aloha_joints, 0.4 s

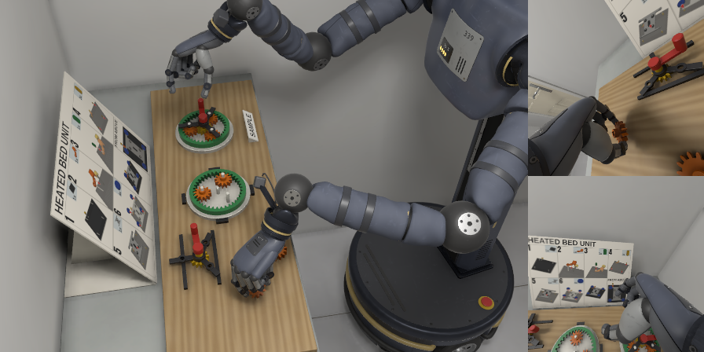R joints 58 3 -16 86 5 -98 58, 701 -124 261, 26 39 -89, 83 -55 0, 38, tips 15 10 124, 15 82 126, 6 44 74, -10 40 66, -21 39 59. L joints 59 31 -56 75 27 -79 43, 688 269 57, -5 19 -98, -98 -21 1, 20, tips 15 -22 124, 15 -70 125, 6 -44 65, -10 -42 57, -22 -41 52. Torso joints 681. Camera 886 908 1096, -22 -64 -73, -94 34 -1
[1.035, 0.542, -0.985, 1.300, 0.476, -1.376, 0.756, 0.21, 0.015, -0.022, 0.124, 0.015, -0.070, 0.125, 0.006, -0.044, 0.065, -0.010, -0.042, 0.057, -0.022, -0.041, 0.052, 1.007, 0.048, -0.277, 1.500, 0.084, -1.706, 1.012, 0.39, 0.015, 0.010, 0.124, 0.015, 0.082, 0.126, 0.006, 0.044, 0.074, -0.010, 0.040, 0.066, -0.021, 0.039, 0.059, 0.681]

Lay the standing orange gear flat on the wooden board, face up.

[1.100, 0.420, -1.130, 1.184, 0.314, -1.515, 0.708, 0.05, 0.015, -0.029, 0.123, 0.016, -0.063, 0.124, 0.006, -0.044, 0.065, -0.010, -0.042, 0.057, -0.021, -0.041, 0.053, 1.007, 0.048, -0.277, 1.500, 0.084, -1.706, 1.012, 0.39, 0.015, 0.011, 0.124, 0.015, 0.082, 0.126, 0.006, 0.044, 0.074, -0.010, 0.040, 0.066, -0.021, 0.039, 0.059, 0.681]
